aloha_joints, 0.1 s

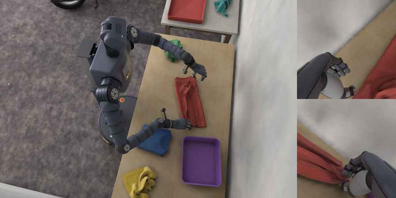R joints 27 44 -69 100 -44 -40 99, 565 -153 803, 60 14 -79, 77 17 61, 15, tips 15 32 124, 21 61 126, 4 62 125, -13 62 121, -28 64 109. L joints 31 35 -35 104 25 -71 32, 586 200 881, 9 -1 -100, -99 12 -9, 33, tips 15 -23 124, 21 -71 126, 4 -70 125, -12 -71 122, -27 -73 109. Torso joints 717. Base. Camera 454 -776 2382, -12 44 -89, 98 21 -2
[0.536, 0.617, -0.617, 1.815, 0.443, -1.239, 0.560, 0.34, 0.015, -0.023, 0.124, 0.021, -0.071, 0.126, 0.004, -0.070, 0.125, -0.012, -0.071, 0.122, -0.027, -0.073, 0.109, 0.476, 0.771, -1.199, 1.743, -0.762, -0.702, 1.730, 0.15, 0.015, 0.032, 0.124, 0.021, 0.061, 0.126, 0.004, 0.062, 0.125, -0.013, 0.062, 0.121, -0.028, 0.064, 0.109, 0.717, 0.000, 0.000, 0.000]

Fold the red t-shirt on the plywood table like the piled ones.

[0.536, 0.618, -0.616, 1.814, 0.445, -1.238, 0.558, 0.34, 0.015, -0.023, 0.124, 0.021, -0.071, 0.126, 0.004, -0.070, 0.125, -0.013, -0.070, 0.122, -0.027, -0.073, 0.109, 0.516, 0.778, -1.221, 1.756, -0.643, -0.708, 1.655, 0.07, 0.015, 0.036, 0.124, 0.021, 0.055, 0.126, 0.004, 0.057, 0.125, -0.013, 0.057, 0.121, -0.028, 0.058, 0.109, 0.717, 0.000, 0.000, 0.000]
